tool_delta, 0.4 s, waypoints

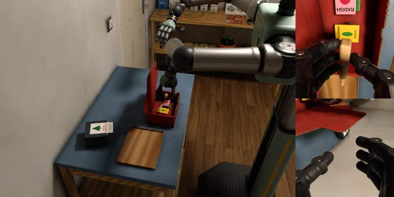R 70 621 1327, -39 52 -76, -7 -84 -54, 35, tips 0 -27 145, 23 26 146, 0 26 146, -23 26 146. L 85 842 1111, -15 99 1, 92 14 -36, 12, tips 0 15 144, 23 -14 146, 0 -14 146, -23 -14 147. Base. Camera 977, -1 61 79, 100 1 0

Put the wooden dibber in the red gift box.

R503475507499501536501t500499500i500500500m500500500r500500500 L540496558500500487488t500490497i500505499m500505499r500506498 B500500500
